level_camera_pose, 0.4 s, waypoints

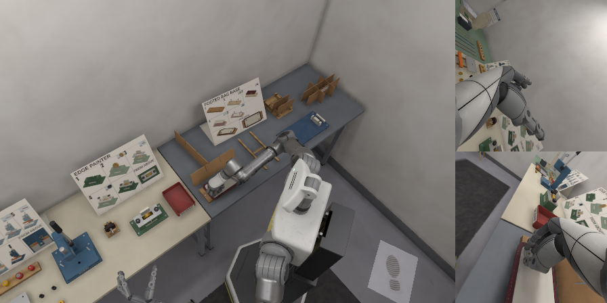R 6 1691 817, 0 100 0, -91 0 -42, 12, tips 16 35 133, 26 64 135, 7 64 135, -11 44 68. L -271 1247 279, -19 -17 97, 98 -2 19, 104, tips 9 10 133, 25 -112 135, 7 -113 135, -11 -113 131. Base. Camera 1735, 4 84 54, 100 -4 0
R502923454500600500409500458012t500500500i500500500m500500500r500500500 L432812320481483597598498519104t500500500i500500500m500500500r500500500 B500500500

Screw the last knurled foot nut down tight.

R502923454500600500400500498000t502525491i498487495m499489494r500500495
